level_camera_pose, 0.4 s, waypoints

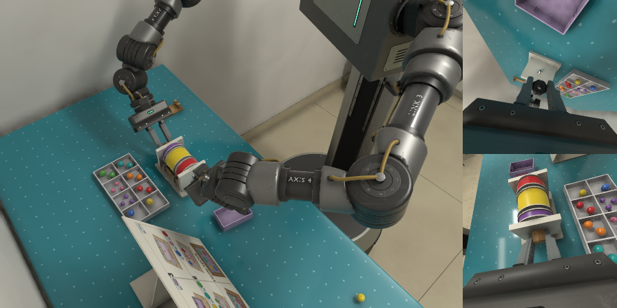R -186 863 739, 44 71 -56, -79 0 -62, 22. L -76 808 582, -29 73 62, -77 20 -60, 28. Base. Camera 1692, 0 77 64, 100 0 0
R453716435544571444421500438022 L481702396471573562423520440028 B500500500

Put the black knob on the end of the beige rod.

R454715434544570444421500438000 L481712399475572565424527441000
